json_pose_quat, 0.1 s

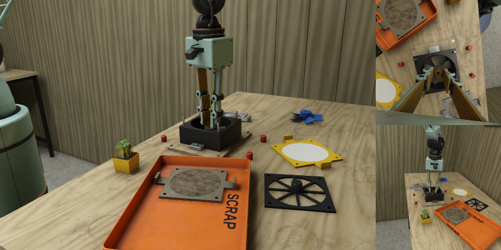R 427 -531 83, 0 0 -100, 33 94 0, 33. Base. Camera -371 -1000 408, 77 53 -35, 55 -83 -5
{"arm": {"position": [0.427, -0.531, 0.083], "rotation": [0.001, -0.169, -0.986, -0.002], "gripper": 0.033}, "base": [0.000, 0.000, 0.000]}

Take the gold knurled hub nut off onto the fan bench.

{"arm": {"position": [0.428, -0.531, 0.083], "rotation": [0.000, -0.167, -0.986, 0.000]}}
